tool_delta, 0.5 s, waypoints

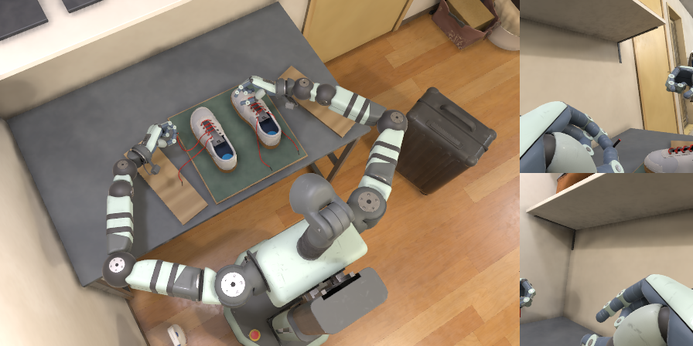R 16 1240 708, -77 49 -41, -63 -53 56, 9, tips 13 24 105, 13 54 105, 5 37 62, -8 34 56. L -181 1280 598, 76 55 35, 6 47 -88, 0, tips 15 -36 91, 16 -46 92, 6 -38 53, -8 -36 47. Base. Camera 2260, 6 94 35, 100 -6 0

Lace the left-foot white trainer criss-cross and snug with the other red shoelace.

R523512495480515522501t500499500i500500500m500500500r500500500 L545454499530514470500t501492495i501507496m500500500r500500500
